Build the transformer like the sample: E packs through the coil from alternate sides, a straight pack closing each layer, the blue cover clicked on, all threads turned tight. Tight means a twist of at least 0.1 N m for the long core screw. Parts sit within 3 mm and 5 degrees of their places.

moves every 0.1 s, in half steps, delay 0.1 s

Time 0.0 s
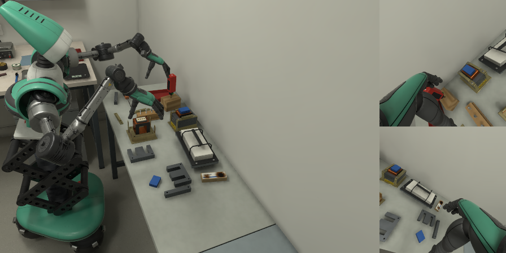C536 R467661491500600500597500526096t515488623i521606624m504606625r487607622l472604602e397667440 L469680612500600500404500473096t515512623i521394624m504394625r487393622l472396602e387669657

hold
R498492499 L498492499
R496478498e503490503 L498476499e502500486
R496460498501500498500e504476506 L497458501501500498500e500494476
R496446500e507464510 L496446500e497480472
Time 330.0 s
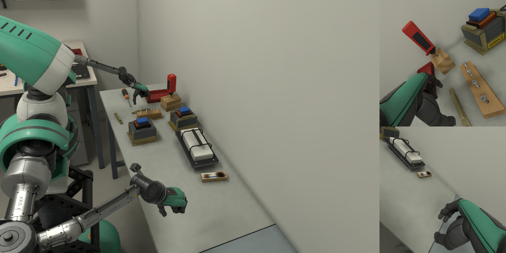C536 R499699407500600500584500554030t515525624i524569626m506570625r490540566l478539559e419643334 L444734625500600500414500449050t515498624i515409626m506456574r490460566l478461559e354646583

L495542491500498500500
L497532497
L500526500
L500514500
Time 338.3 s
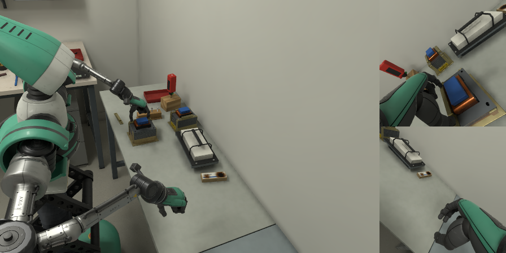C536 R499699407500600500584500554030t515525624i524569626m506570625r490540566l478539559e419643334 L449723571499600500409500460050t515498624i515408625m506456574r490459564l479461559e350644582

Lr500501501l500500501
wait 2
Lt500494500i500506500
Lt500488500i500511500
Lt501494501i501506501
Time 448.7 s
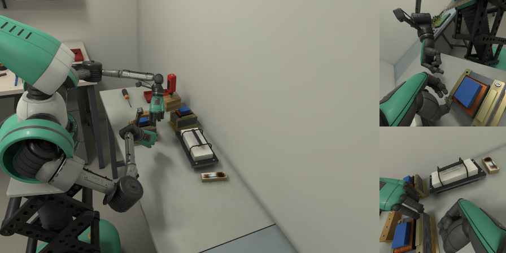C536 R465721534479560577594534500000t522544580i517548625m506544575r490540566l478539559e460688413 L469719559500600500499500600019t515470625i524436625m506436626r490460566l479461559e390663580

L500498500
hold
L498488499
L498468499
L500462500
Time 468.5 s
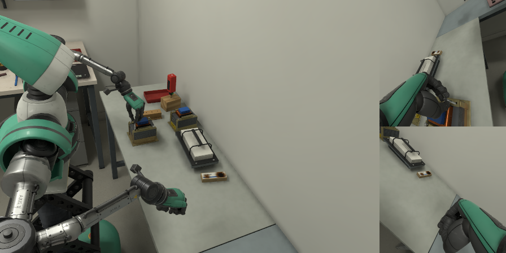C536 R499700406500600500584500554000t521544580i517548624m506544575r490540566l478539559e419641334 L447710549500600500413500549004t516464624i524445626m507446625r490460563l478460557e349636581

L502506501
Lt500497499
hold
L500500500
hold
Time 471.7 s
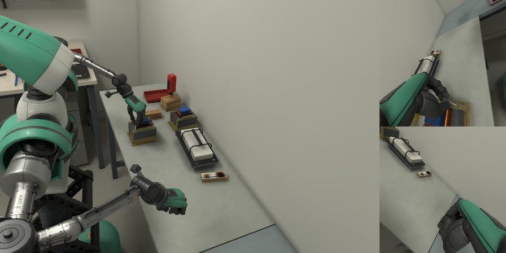C536 R499700406500600500584500554000t521544580i517548624m506544575r490540566l478539559e419641334 L448713547500600500413500549004t516464624i524445625m507446626r491459562l479460557e351638582

hold
L499502502t499497500i500501500m499502499
L497506501
L496506500
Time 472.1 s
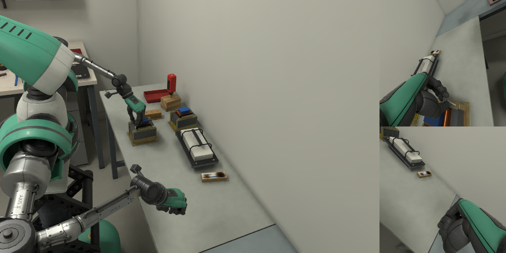C536 R499700406500600500584500554000t521544580i517548624m506544575r490540566l478539559e419641334 L447714547500600500413500549003t515464625i524445626m506446625r491459562l479460557e351638582

L496506500t500498499
L495506502
L494506504t500499499m500501499r499500501l500500501
L495504506m500501500
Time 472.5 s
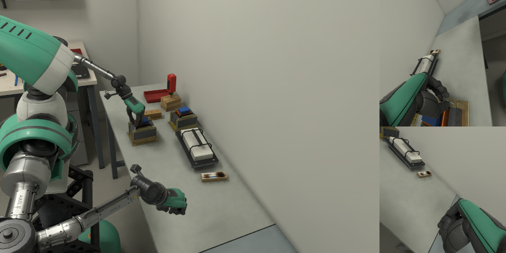C536 R499700406500600500584500554000t521544580i517548624m506544575r490540566l478539559e419641334 L446715548500600500413500549004t515464624i524445626m506447625r490459563l479460557e350638582

L497504507t500498500
L496506505
L496506500
L497506497
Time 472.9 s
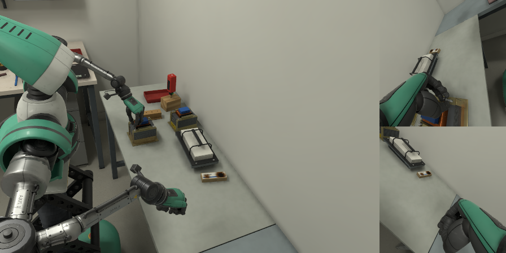C536 R499700406500600500584500554000t521544580i517548624m506544575r490540566l478539559e419641334 L446716549500600500413500549004t515465625i524445626m506446626r490459563l479460558e350637582

L501506494
L504504491
L506504492t500499499m500500499
L503506495r500500501
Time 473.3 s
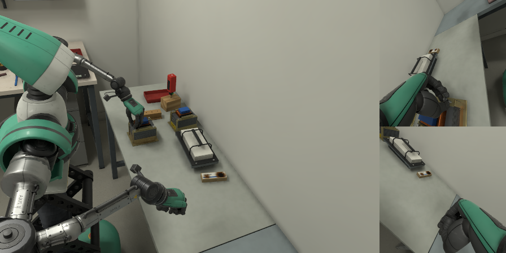C536 R499700406500600500584500554000t521544580i517548624m506544575r490540566l478539559e419641334 L446717547500600500413500549004t515465624i524445626m506446625r490459563l479460558e351639582

L499506497
L497506503t501497499
L495506506t500498500m500501500
L496506509r500500499
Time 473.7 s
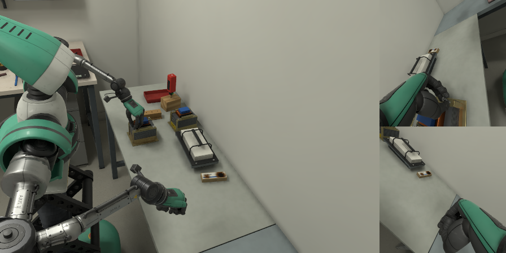C536 R499700406500600500584500554000t521544580i517548624m506544575r490540566l478539559e419641334 L446719547500600500413500549002t515463624i524446625m506446625r490459564l479460558e351639582

L498506508
L500504504i500501500
L498504499t500499500m500501500
L500502496i500500499m500499500
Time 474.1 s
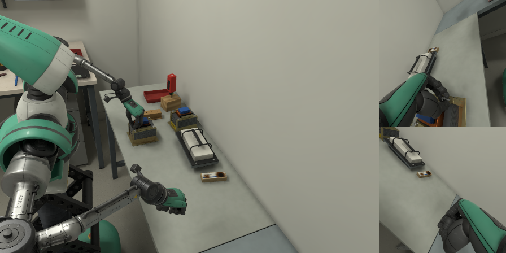C536 R499700406500600500584500554000t521544580i517548624m506544575r490540566l478539559e419641334 L445720548500600500413500549002t515463624i524446626m506447625r490459563l479460558e351639582

L503502495t500499500i500501500m500501500
Li500499500m500499500
hold
hold
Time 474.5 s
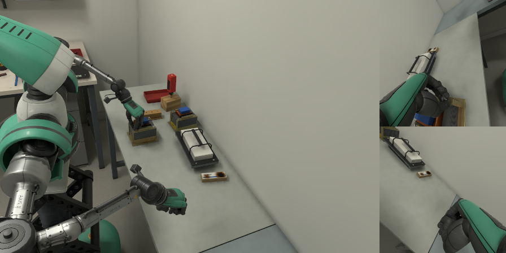C536 R499700406500600500584500554000t521544580i517548624m506544575r490540566l478539559e419641334 L446720548500600500413500549002t515463624i524446625m506446625r490459563l479460558e351639582

Lm500499500r500500501
Lt500501500i500498500m500497500l500500501
Lt500502500i500496500m500496500r500500502
Lt500503500i500496500m500496500l500500501
Ll500500501
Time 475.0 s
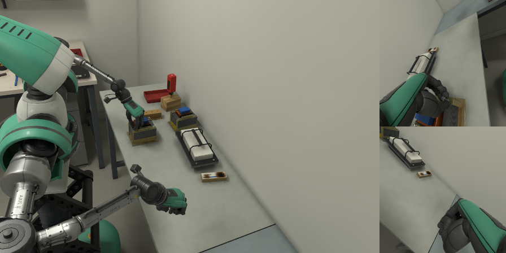C536 R499700406500600500584500554000t521544580i517548624m506544575r490540566l478539559e419641334 L446720548500600500413500549006t515464624i524443625m506443625r490459565l478460558e351639582

hold
L500500500l501501501
L500504500
L501504498
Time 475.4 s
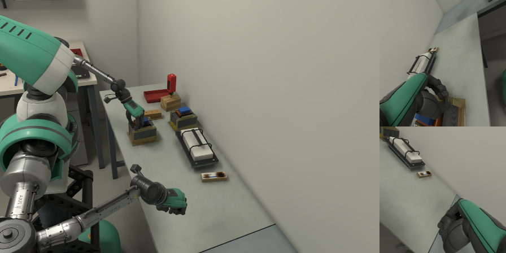C536 R499700406500600500584500554000t521544580i517548624m506544575r490540566l478539559e419641334 L446720548500600500413500549009t515465624i524441625m506441625r490459566l479461560e352639582

L499502493
L501500494
L503500497
L505498503
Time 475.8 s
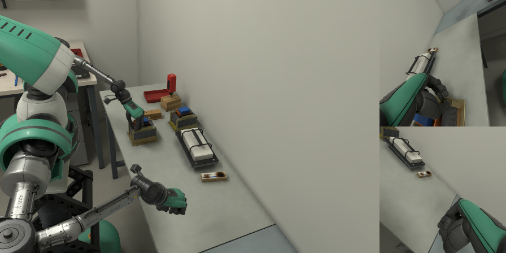C536 R499700406500600500584500554000t521544580i517548624m506544575r490540566l478539559e419641334 L446721547500600500413500549009t515465624i524441625m506441625r490459566l479461560e352640583

L506498505
L503500508
L498500508
L495500506
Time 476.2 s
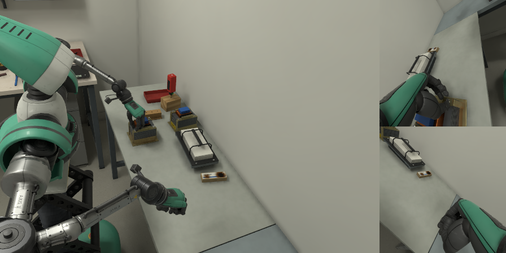C536 R499700406500600500584500554000t521544580i517548624m506544575r490540566l478539559e419641334 L447721548500600500413500549009t515465624i524441625m506441625r490459566l479461560e352640583

L492500503
L491500500
L493500497
L496500494
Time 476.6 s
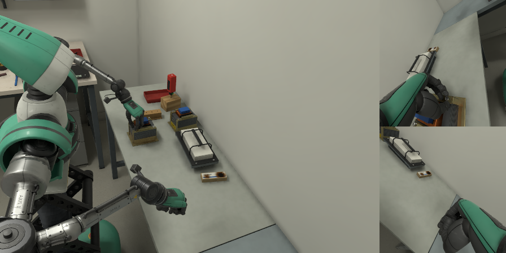C536 R499700406500600500584500554000t521544580i517548624m506544575r490540566l478539559e419641334 L445721548500600500413500549009t515465624i524441625m506441625r490459566l479461560e351639582

L499500493
L502498492
L503498493
L505500498
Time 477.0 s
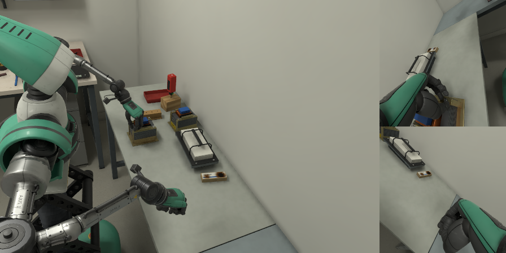C536 R499700406500600500584500554000t521544580i517548624m506544575r490540566l478539559e419641334 L445721547500600500413500549009t515465624i524441625m506441625r490459566l479461560e351639582

L504500506
hold
hold
hold
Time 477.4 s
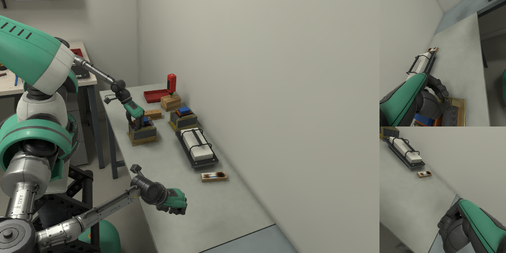C536 R499700406500600500584500554000t521544580i517548624m506544575r490540566l478539559e419641334 L446721548500600500413500549009t515465624i524441625m506441625r490459566l479461560e352639583

L500498500t500505500i500495500m500495500
L500496500
L500488500
L500480500
L500484500
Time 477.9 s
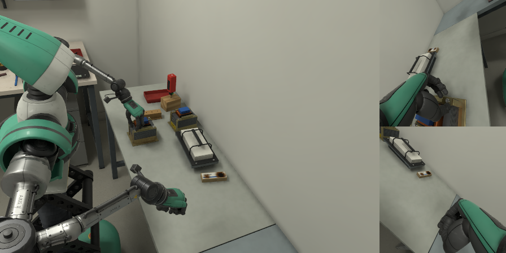C536 R499700406500600500584500554000t521544580i517548624m506544575r490540566l478539559e419641334 L446718548500600500413500549019t515470624i524436625m506436625r490459566l479461560e351638582

hold
R500500500
hold
Ri500498500
Rt499500508i499507502m500500504r500500501
Rt498491530i499526505m499501520r500499513l501498506
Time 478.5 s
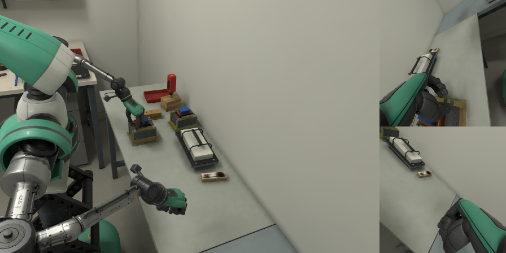C536 R499700406500600500584500554000t521544582i517549625m506543576r490540567l478539559e419641334 L446718548500600500413500549019t515470624i524436625m506436625r490459566l479461560e351638582

Rt495467542i501542503m498522541r498513540l500500526
Rt495449533i503545498m498555544r497544552l497525546
Rt496456513i505529496m499553527r497560539l493560537
Rt498474500i503517496m500535507r500550514l494561514
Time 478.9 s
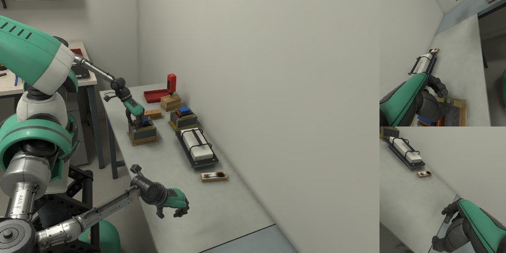C536 R499700406500600500584500554088t515495625i520601626m504595626r487589624l473580610e419641334 L446718548500600500413500549019t515470624i524436625m506436625r490459566l479461560e351638582

Rt500489498i502507498m500517500r501524500l499536497
Rr500512498l501512495
Rm500505500l500506497
R501498503t500503501i500494501m500498499r500499499l500498501 L500498500t500503500i500497500m500497500
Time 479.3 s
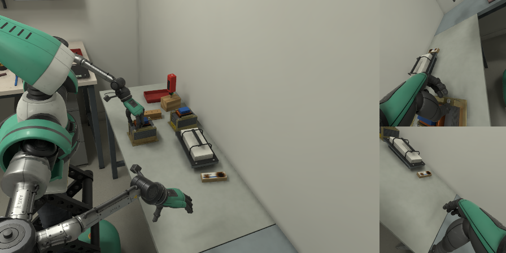C536 R499700406500600500584500554096t515488623i521605624m504606626r487607622l473602604e419641334 L446718548500600500413500549019t515470624i524436625m506436625r490459566l479461560e351638582

R508496521t500508501i500488501m500491499r500491499l499494503 L500486500t500505500i500495500m500495500
R519490546500502500500t500511501i500485501m500489500r500489500l500491504 L501470503500498500500t500505500i500495500
R529484575t499512500i500488500m500488500r500488500l500491504 L512452517500482500500
R537480596500504500500t499511500i500495500m500489500r500489500l500498501 L526442534500464500500
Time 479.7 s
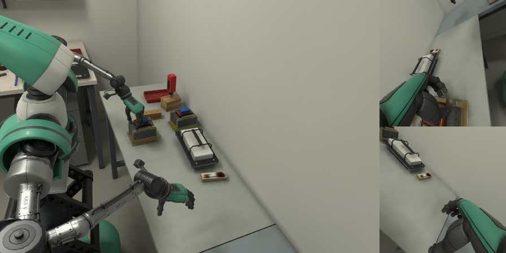C536 R503698415500600500585500553077t515500624i521589626m504594625r487594622l472593608e428645337 L447712549500600500411500545029t515475624i524431625m506431625r490459566l479461560e349636582

R539480608500504500500t500505500i500497500m500495500r500496500l500496501e604530556 L536444545500452500500
R540478609499504497500t500502500i500499500m500500501r500497500e603520569 L540452551500448500500
R540478609499504497500t500506500i500496500m500499500e597514577 L533462544501454498500
R539480608500504500500t500502500i500499500m500497500 L523474532500466500500
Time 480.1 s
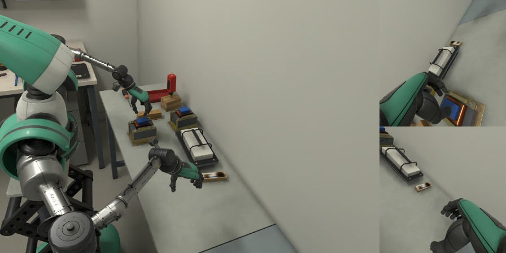C536 R512694438500600500586500550067t515506624i521586625m504590626r487588622l472588609e450650351 L454702559500600500401500511030t515476624i524431625m506431625r490459566l479461560e350636582

R539478606501504498500t500505500i500498500m500498499 L512484517500480500500
R539478606501504498500t500499500i500501500m500498500
R539478606501504498500
R538478605501504498500
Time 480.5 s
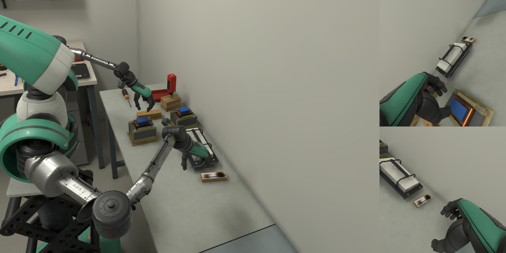C536 R522688464500600500588500547063t515508624i521586625m504586625r488587622l472588609e466652372 L456700561500600500400500503030t515476624i524431625m506431625r490459566l479461560e351637582

R539478606501506498500e544488606 L500500500
R539478608e535482611
R541478607501504498500
R541478607501504498500
